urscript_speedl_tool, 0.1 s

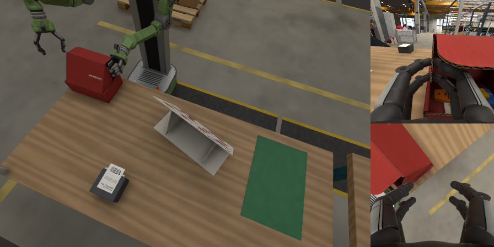R -678 698 778, 1 91 -41, -83 -22 -51, 74, tips 19 -45 146, 18 45 146, -18 45 146, -18 -45 146. L -390 775 703, -32 6 -94, -95 -1 32, 0, tips 19 6 145, 18 -7 146, -18 -8 145, -18 5 145. Base. Camera 1716, 4 89 45, 100 -4 0

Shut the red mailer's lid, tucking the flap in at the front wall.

speedl(in_tool([0.096, -0.098, -0.020, 0.66, -0.44, -0.77]), a=5) # right
rq_move(105) # right
set_thumb([0.000, 0.000, 0.000]) # right
set_index([0.000, 0.000, 0.000]) # right
set_middle([0.000, 0.000, 0.000]) # right
set_ring([0.000, 0.000, 0.000]) # right
speedl(in_tool([0.000, 0.000, 0.000, 0.00, 0.00, 0.00]), a=5) # left
rq_move(254) # left
set_thumb([0.000, 0.000, 0.000]) # left
set_index([0.000, 0.000, 0.000]) # left
set_middle([0.000, 0.000, 0.000]) # left
set_ring([0.000, 0.000, 0.000]) # left
set_base([0.000, 0.000, 0.00])
